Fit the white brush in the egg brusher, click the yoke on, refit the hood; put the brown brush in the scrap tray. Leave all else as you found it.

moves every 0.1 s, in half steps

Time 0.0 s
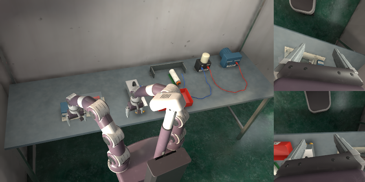C548 R518842503500600500409500458094e562745469 L423842481501600499409500459094e468750440

R501498499 L501498499
R501494499 L501494499
R503484497e500486500 L501482499e500484500
R504470498e500468500 L504468498e500468500
R504456498e500458500 L504456498e500458500
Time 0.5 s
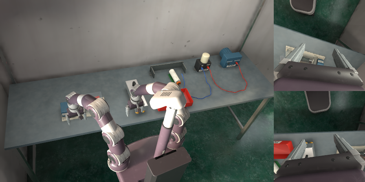C548 R518838503501600500409500458094e562741469 L423837481501600499409500459094e468746440

R503448500e503456497 L503446500e503456497
R501448499e503456497 L501448499e503456497
R501452499e501458499 L503452497e501458499
R501458499e500458500 L501456499e500458500
R501460499e499458501 L503458500e499460501
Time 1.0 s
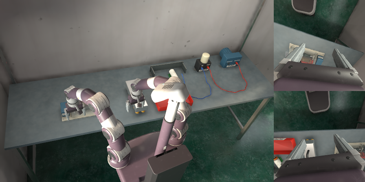C548 R518825503500600500409500458094e563730469 L423824481501600499409500459094e468735440

R504458498e500458500 L504458498e500460500
R504456498e501458499 L503458497e500458500
R503458497e500458500 L503456497e500458500
R501460499e499458501 L501458499e500460500
R501464499e497460503 L503464500e499462501
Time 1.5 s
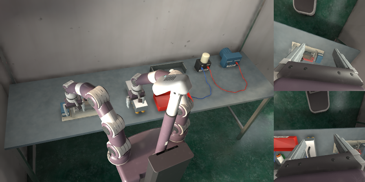C548 R518814503500600500409500458094e562718469 L423813481501600499409500459094e468724440

R503474500e496466504 L503474500e496466504
hold
hold
R503498497
hold
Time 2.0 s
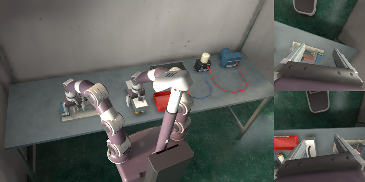C548 R518812503501600499409500458094e562714469 L423811481501600499409500459094e468719441

hold
L503496497
B505499501
B515498503
B526497505
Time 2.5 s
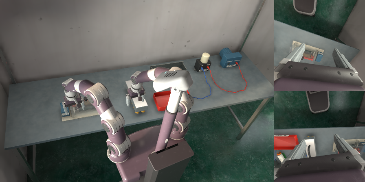C548 R517811506500600500409500458094e561714472 L422810483501600500409500458094e467719443

B536495507
B545494509
B552493510
B558493511
B561492512
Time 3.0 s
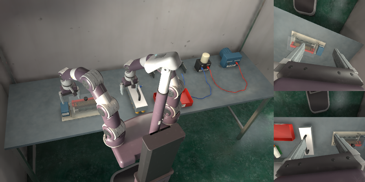C548 R505811532500600500411500454094e552714496 L411811506501600499411500455094e459719464

B562492512
B562492512
B560493512
B556493511
B550493510
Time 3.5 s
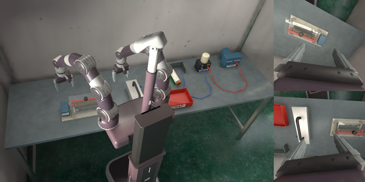C548 R490812561501600499413500451094e538714528 L397811531501600499413500451094e447719491

B542494508
B533496506
B523497504
B512498503
hold
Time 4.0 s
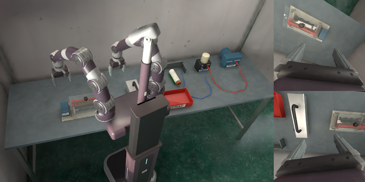C548 R484812573501600499414500449094e532714543 L392811541501600499414500449094e441719504

hold
hold
hold
hold
hold
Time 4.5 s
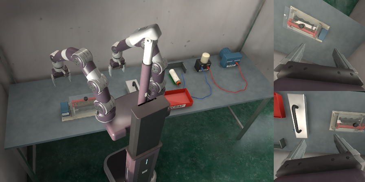C548 R484812573501600500414500449094e531714543 L392811541501600499414500449094e440719505

hold
hold
hold
hold
R507520501500500500464 L509506503500512500460
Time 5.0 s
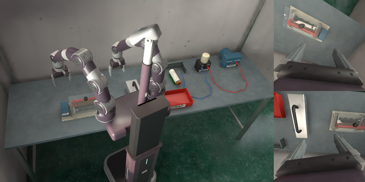C548 R484812573500600500414500449094e531714543 L392811541501600499413500450091e440719505

R511546502 L519518504500526500460
R519572504 L533532506500544500474
R524586503 L544544508500562500500
R523572502501500501500 L550550511501572501500
R516546501 L551552512501576501500
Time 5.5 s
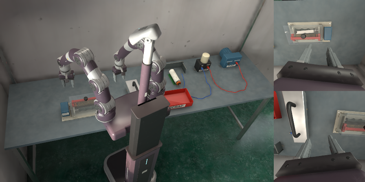C548 R488831574501600500414500449058e524719549 L402822543500600499400500500050e442720507

R510522498 L551552510500576500500
L550552508500574500500
L551554510503574500500
L550554511503576500500
L550552511500576500500
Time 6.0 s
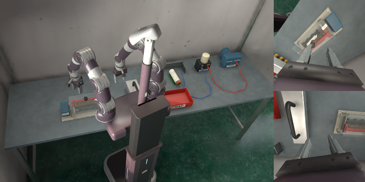C548 R489832574500600500414500449058e523720550 L415837546500600500425501566050e443724513

L550552511500574500500
L548548510501570501500
L543542507501562501500
L531530505500544500500
L519518504501526499500
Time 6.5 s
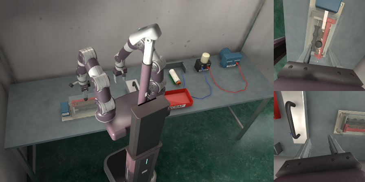C548 R489832574500600500414500449058e523720550 L425849549500600499469501595050e444729521

L509508503503512500500
hold
L501498499500500500500
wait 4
L503496497
R503498497
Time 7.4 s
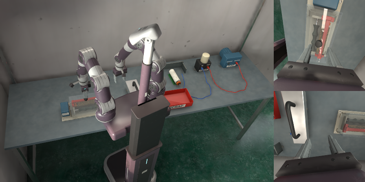C548 R489832574500600500414500449058e523720550 L426849549500600500473500596050e444730521

hold
hold
hold
L503514497
L504532496
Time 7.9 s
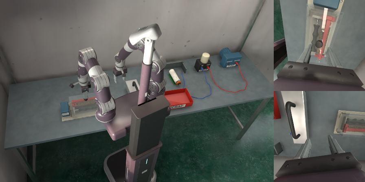C548 R489832573500600500414500449058e524720550 L426852548500600500473500596050e444731522

L504546496
L504552496
L504546496
L503532497
L501516499
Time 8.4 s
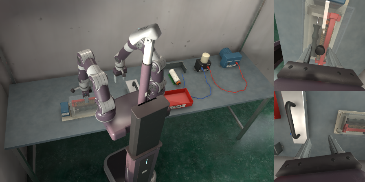C548 R489832574500600500414500449058e524720550 L426863548500600500473500596050e440739528

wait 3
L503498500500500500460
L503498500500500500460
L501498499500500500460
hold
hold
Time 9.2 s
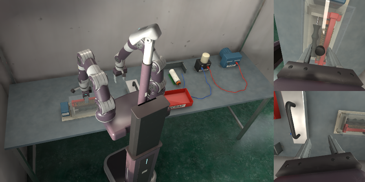C548 R489832573500600500414500449058e524720550 L426863548500600500473500596035e440740529

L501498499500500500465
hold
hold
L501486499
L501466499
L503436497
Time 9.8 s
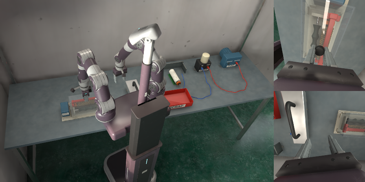C548 R489832574500600500414500449058e524720550 L426861548501600500473500596029e441737527

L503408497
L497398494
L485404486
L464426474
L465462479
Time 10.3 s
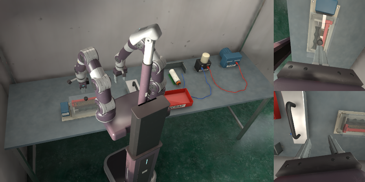C548 R489832573500600500414500449058e523720550 L422837545500600500473500596000e447723513

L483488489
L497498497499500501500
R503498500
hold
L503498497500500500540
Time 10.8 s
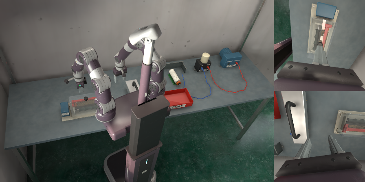C548 R489832574500600500414500449058e524720550 L420836544500600500473500596000e447722511

L501498499500500500540
L501498499500500500531
hold
L503502500
L509514503
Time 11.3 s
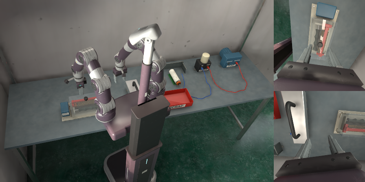C548 R489832574500600500414500449058e523720550 L420836544500600500473500596050e447722512

L516530507
L526552513
L530568517
L526570513
L516564507
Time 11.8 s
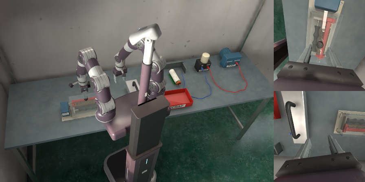C548 R489832574500600500414500449058e524720550 L426851548500600499472501596050e444730522

L509554503
L504546498
L501538499
L501528499
L501512499
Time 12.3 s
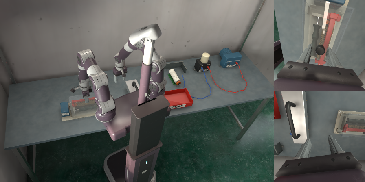C548 R489832574500600500414500449058e524720550 L426863548500600500473500596050e440739528

hold
hold
L501498499500500500460
L501498499500500500460
L501498499501500501460
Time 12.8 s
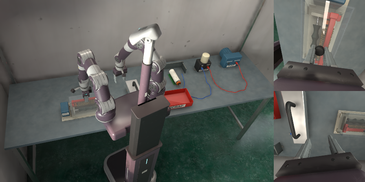C548 R489832574500600500414500449058e524720550 L426863548500600500473500596029e440740528

L501498499501500501490
L501494499500500500490
L501476499500500500490
L501450499
L504418498
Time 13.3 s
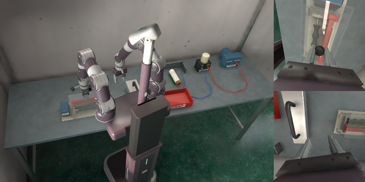C548 R489832574500600500414500449058e524720550 L426856548500600500473500596029e441736526

L501396496
L490396490
L472410483
L445440468
L421468453
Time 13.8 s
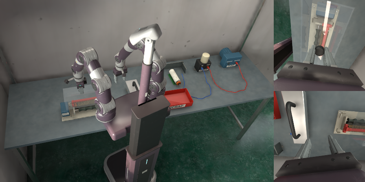C548 R489832574500600500414500449058e523720550 L418835543501600500473500596029e447722511

L409486445
L405494444
L406496442
L406496442
L406496442
